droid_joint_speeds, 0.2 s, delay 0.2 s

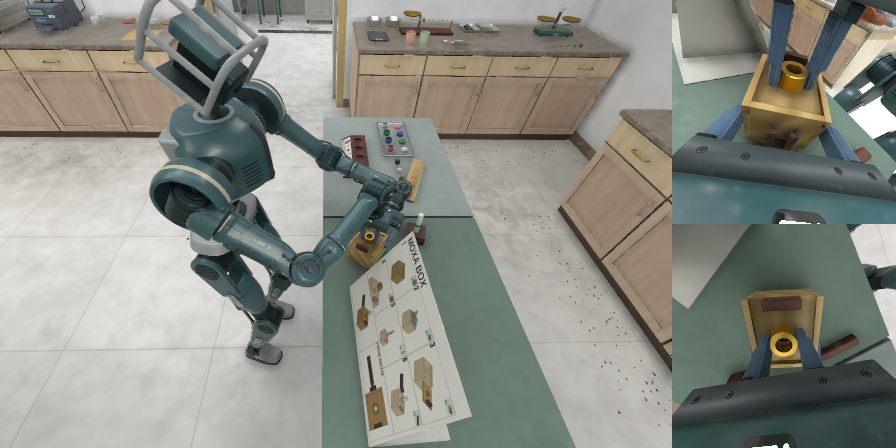R joints 58 8 -62 83 -126 105 166, 466 0 90, 0 1 -100, -97 24 0, 34. L joints 44 12 -35 50 -83 95 -97, 481 35 52, -39 -83 -41, -91 42 1, 93. Torso joints 462. Base. Camera 456 -687 894, -10 67 -74, 98 17 2

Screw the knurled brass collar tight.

[0.00, 0.00, -0.01, 0.01, 0.01, 0.00, -0.02, 0.59, 0.00, 0.00, 0.00, 0.00, 0.00, 0.00, 0.00, 0.21, 0.000, 0.000, 0.000, 0.00]
